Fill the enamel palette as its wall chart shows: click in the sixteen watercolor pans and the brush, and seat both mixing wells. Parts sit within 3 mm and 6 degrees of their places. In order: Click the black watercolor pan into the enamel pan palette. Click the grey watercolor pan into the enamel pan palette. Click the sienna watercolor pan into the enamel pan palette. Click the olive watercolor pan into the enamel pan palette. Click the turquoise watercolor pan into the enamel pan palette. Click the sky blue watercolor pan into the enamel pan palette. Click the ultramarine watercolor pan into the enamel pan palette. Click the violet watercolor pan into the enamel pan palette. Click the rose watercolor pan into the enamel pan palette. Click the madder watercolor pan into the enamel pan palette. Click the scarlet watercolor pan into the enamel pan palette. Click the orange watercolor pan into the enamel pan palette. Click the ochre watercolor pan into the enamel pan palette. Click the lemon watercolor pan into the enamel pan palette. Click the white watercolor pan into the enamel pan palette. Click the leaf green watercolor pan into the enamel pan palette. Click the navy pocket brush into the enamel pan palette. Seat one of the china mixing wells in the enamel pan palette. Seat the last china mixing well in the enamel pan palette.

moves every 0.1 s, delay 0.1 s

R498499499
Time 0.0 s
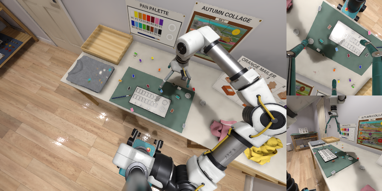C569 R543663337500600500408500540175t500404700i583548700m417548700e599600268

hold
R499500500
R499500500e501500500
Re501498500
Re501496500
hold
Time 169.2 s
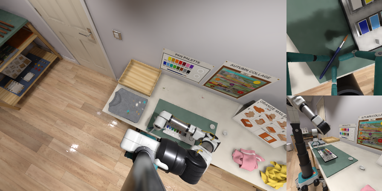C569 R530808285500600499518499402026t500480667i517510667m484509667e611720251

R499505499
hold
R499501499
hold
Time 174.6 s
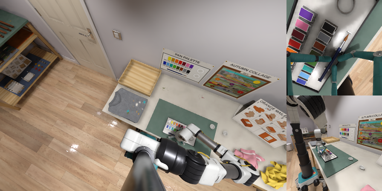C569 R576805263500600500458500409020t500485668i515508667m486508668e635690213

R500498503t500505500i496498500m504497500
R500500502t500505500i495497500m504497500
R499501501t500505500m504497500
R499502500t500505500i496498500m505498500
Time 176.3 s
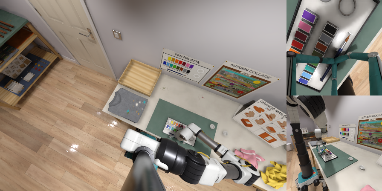C569 R576805264500600500458500409000t500494667i506503667m495503667e635691213

R499470500t500482501i516509501m484510501
R499471500
R499477500i503502500m497502500
R498486499
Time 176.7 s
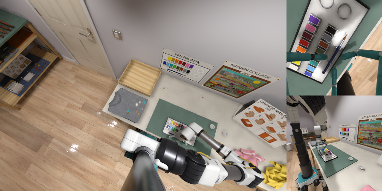C569 R576795265500600500458500409043t500472668i524514667m476514667e637686211

hold
hold
hold
hold
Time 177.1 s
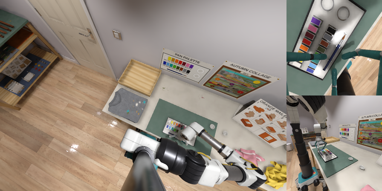C569 R576793264500600500458500409044t500472668i524514667m476514667e637685211

Rt500497504i502501504m497501504
Rt500482518i514508518m486508518
Rt500458529i535520530m465520530
Rt500445525i543525526m457525526
Rt500457512i536520513m465520513
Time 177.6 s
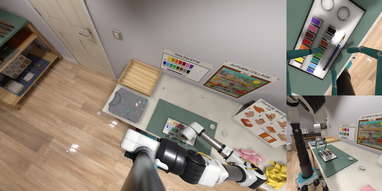C569 R576793264500600500458500409108t500438694i551530694m449530694e637685211

Ri524513502m477514502
Rt500492499m488507499
Ri505503499
hold
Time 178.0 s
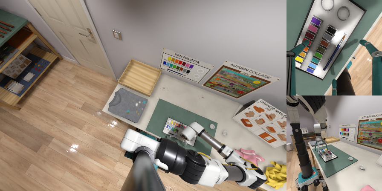C569 R576793264500600500458500409175t500405700i583548700m417548700e637685211

R500497500t500506500i495498500m505497500
R503495501500501500500t500512500i490495500m510494500
R512492503500503500500t500512500i490494500m510494500
R527491507500505500500t500512500i491494500m510494500
R545490511500507500500t500512500i491494500m510494500
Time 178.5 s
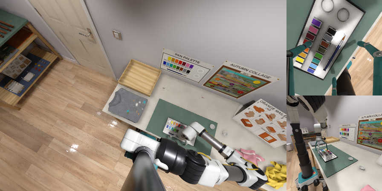C569 R578792265500600500457500410157t500416699i574543700m426543700e637684210

R561491515500510500500t500512500i491495500m510494500
R571492518500512500500t500512500i490495500m510494500
R576493519501513500500t500512500i490495500m510494500
R578495520501513500500t500512500i490495500m510494500
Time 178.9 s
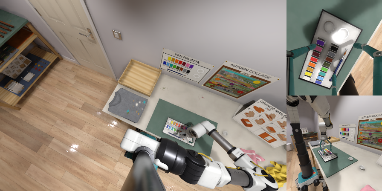C569 R596789269500600499448499415128t500431700i562536700m439535700e640674206

R579496520501513500500t500512500i491494500m510494500
R579498520501513500500t500512500i490494500m510494500
R579499520500514499500t500512500i490494500m510494500
R578501520500514499500t500512500i490494500m510494500e502502510
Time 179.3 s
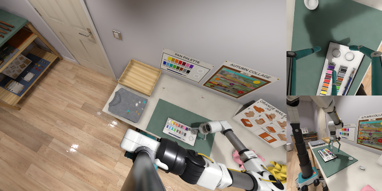C569 R625789277499600500434499425094t500450700i548528700m453527700e640668204

R577503520500513499500t500505500i490494500m510494500
R574507519501512499500t500505500i491495500m504498500
R567513517501511499500i495498500m505498500
R553516512501509499500t500502500i498499500
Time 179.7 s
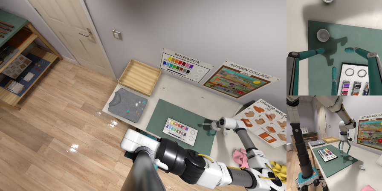C569 R651791284499600499423499436071t500459700i536521700m463521700e640672210

R535516508501506499500t500506499i493496499m509495499
R518512504t500501500i499499500m501499500
R507506502500502499500
hold
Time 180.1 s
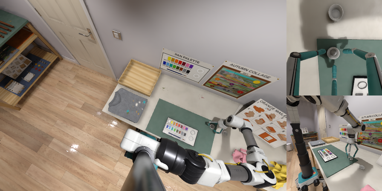C569 R663796287499600500419499441062t500462699i532519700m469518699e639677214

Rt500499500
hold
hold
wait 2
R498498499
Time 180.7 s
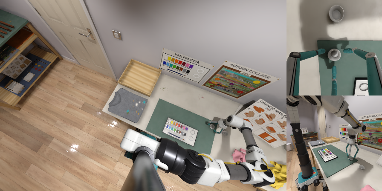C569 R664796287500600500419500442066t500461699i534520700m467519700e639677214

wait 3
R498503500
R498508499t500503500i497498500m503498500
R498512499i496498499m504498499
R499511499t500505499i493496498m507496498
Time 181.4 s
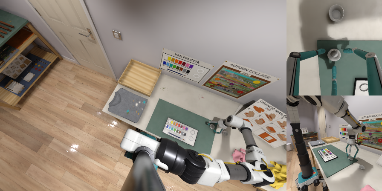C569 R664798287500600500419500442062t500462699i533519700m468519700e639678215

R499508500t500504500i497498500m503498500
R499504500t500508500i494496501m506496501
R499501500501500499500t500511501i491495501m508495501
Rt500502500i499500500m501500500
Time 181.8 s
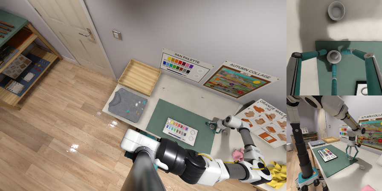C569 R664801287500600500419499442051t500468699i528516699m473516699e639680216

Rt500505499i493496498m507496498
Rt500505498i493496498m507496498
Rt500506499m508495499
Rt500504499i494497499m506497499
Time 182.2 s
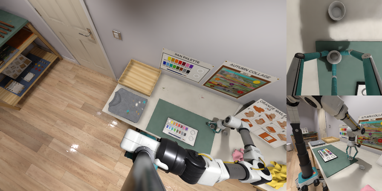C569 R664801287500600500419501442036t500475699i521512699m479512699e639679215

R498495499t500504500i495498499m505498499
R497489499i495497499
R492481498
R483473495
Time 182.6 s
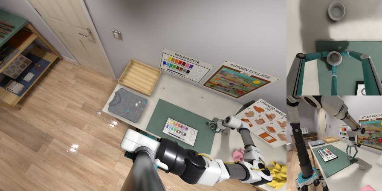C569 R663800287500600500419501442030t500478699i519511699m482510698e639679215

R467473491
R451477486
R437485482
R430492480
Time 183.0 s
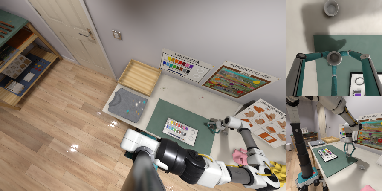C569 R652792284501600501419501442030t500478699i519511699m482510698e640671207

R427497479
R427501479
R433505481
R443510484
